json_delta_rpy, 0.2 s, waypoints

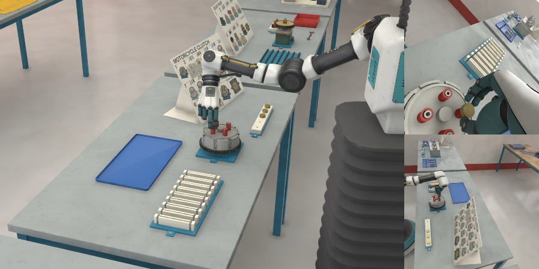R 545 -302 127, 0 0 -100, 0 100 0, 25, tips 15 26 124, 24 67 125, 6 67 125, -10 40 65, -21 39 59. Base. Camera 481 1543 1054, 5 -88 -47, -100 -6 1

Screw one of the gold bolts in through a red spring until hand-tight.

{"arm": {"position": {"x": -1.0, "y": 0.5, "z": 0.7}, "rotation": {"roll": -0.3, "pitch": 0.5, "yaw": 3.5}, "thumb": {"thumb_x": -0.2, "thumb_y": 0.5, "thumb_z": -0.1}, "index": {"index_x": -0.3, "index_y": 0.6, "index_z": 0.1}, "middle": {"middle_x": 0.0, "middle_y": 0.1, "middle_z": 0.0}, "ring": {"ring_x": 0.0, "ring_y": 0.1, "ring_z": -1.2}, "little": {"little_x": -0.6, "little_y": 0.0, "little_z": -0.6}}, "base": {"forward": 0.5, "left": 0.1, "turn_left": 0.0}}
